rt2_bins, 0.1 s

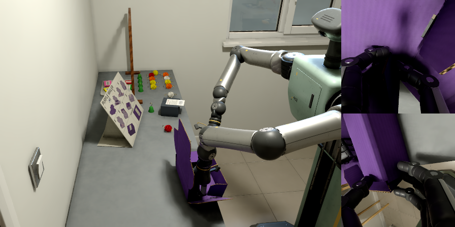R 467 -162 60, 32 57 -76, -16 -76 -63, 50, tips 0 -53 142, 23 8 147, 0 15 147, -23 -2 138. L 561 72 20, 11 -3 -99, -36 93 -7, 0, tips 0 -1 141, 23 -23 145, 0 -16 146, -23 -20 146. Base. Camera 805 1051 981, -11 -86 -49, -99 12 1

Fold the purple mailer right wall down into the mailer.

0 128 128 128 128 128 128 190 128 131 129 128 128 128 128 128 128 128 128 128 128 128 128 128 128 128 255 128 128 128 128 128 128 128 128 128 128 128 128 128 128 128
